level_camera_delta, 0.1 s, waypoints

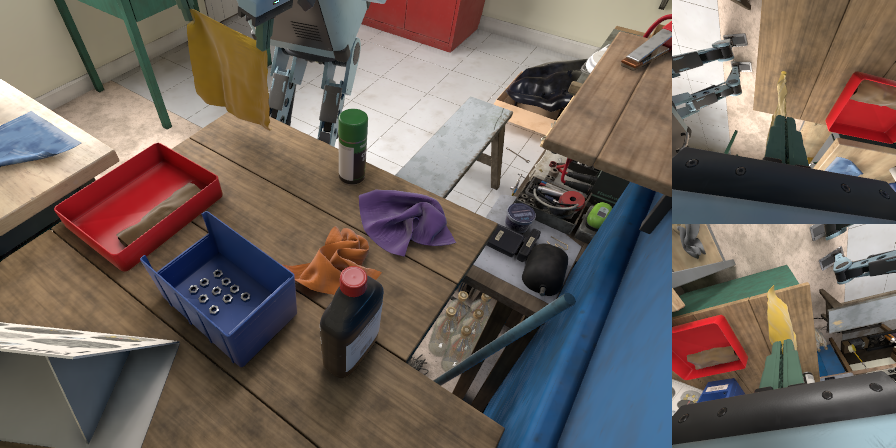R -348 465 1063, 16 98 -13, 61 0 80, 2. L -160 465 921, -21 97 14, -60 -1 -80, 1. Base. Camera 750, -1 75 66, 100 1 0

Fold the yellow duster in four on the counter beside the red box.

R500500500500500500498 L500500499500500500499 B500500500
